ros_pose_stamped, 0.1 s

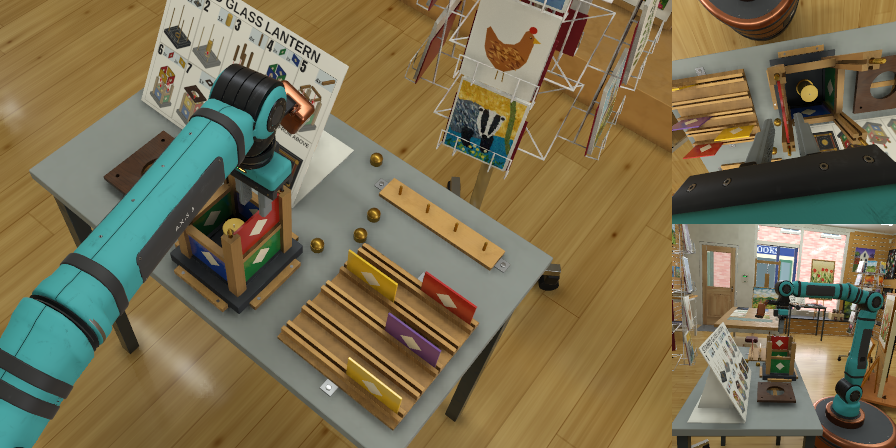R 560 98 217, 0 0 -100, -6 100 0, 28. Camera 78 -397 1172, 46 32 -83, 62 -78 4
pose: {position: {x: 0.5602, y: 0.0980, z: 0.2173}, orientation: {x: -0.031, y: 1.000, z: 0.001, w: 0.000}}
gripper: {position: 0.0282}

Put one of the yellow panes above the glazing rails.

pose: {position: {x: 0.5555, y: 0.0703, z: 0.2432}, orientation: {x: -0.207, y: 0.978, z: 0.001, w: 0.000}}
